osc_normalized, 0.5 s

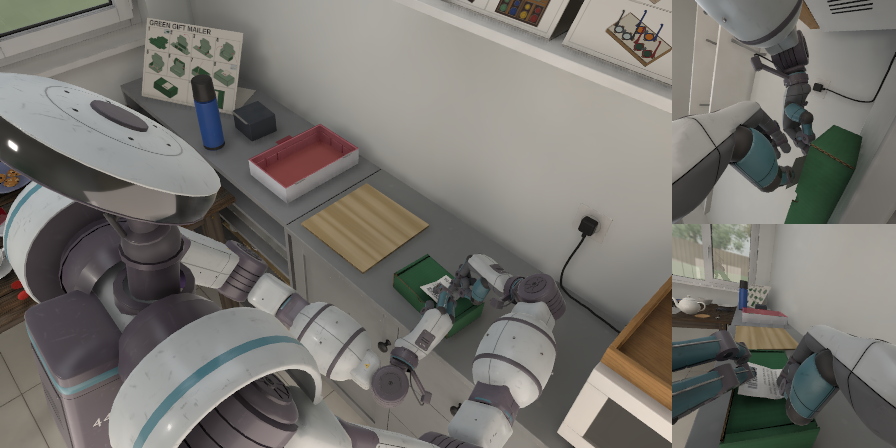R 722 -19 872, -23 47 -85, 47 82 32, 0, tips 30 55 100, 26 61 154, 9 54 93. L 637 -26 897, 77 59 -24, -49 29 -82, 23, tips 21 -34 153, 30 -78 155, 6 -77 154. Base. Camera -76 -515 1958, 46 56 -69, 77 -64 -1

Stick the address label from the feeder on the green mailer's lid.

[0.000, 0.000, 0.000, 0.000, 0.000, 0.000, 1.00, 0.000, 0.000, 0.000, -0.007, -0.004, -0.006, 0.000, 0.000, 0.000, -0.176, 0.011, 0.039, 0.000, 0.000, 0.000, 0.70, 0.006, -0.021, -0.001, 0.000, 0.000, 0.000, 0.000, 0.000, 0.000, 0.000, 0.000, 0.000]
